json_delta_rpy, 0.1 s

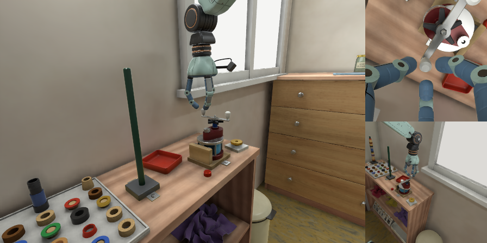R 462 -248 171, -1 0 -100, 35 94 0, 26, tips 0 -21 147, 18 11 147, -18 10 147. Base. Camera 302 323 289, 37 -89 -28, -93 -37 -5

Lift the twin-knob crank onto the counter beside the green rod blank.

{"arm": {"position": {"x": 0.0, "y": -0.2, "z": -4.1}, "rotation": {"roll": 0.0, "pitch": -0.2, "yaw": 0.2}}}
